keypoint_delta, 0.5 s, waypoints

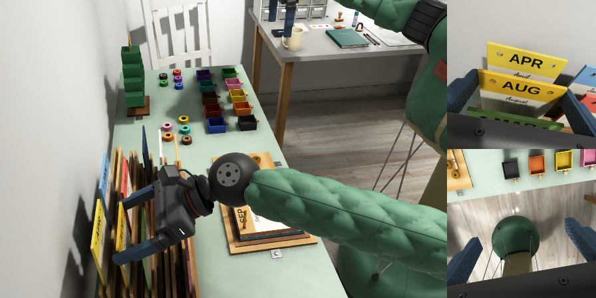R 159 370 1024, 0 100 0, -24 0 97, 110. L -164 498 407, -89 42 -15, -16 0 99, 104. Camera 684, 1 62 78, 100 -1 0

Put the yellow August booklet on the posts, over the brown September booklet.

R500500500500500500500500500 L499290509525541498525541508
